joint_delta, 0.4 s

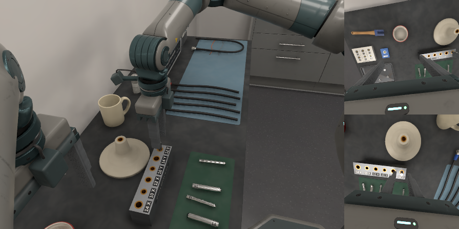R joints 104 19 -105 103 -79 77 -99, 564 -26 107, 0 0 -100, 0 -100 0, 38. L joints 106 46 -92 97 102 -98 52, 614 283 223, 0 0 -100, 0 -100 0, 128. Torso joints 646. Camera 383 412 589, 23 -73 -64, -96 -27 -4

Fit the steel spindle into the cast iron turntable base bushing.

R480498490501477486506500
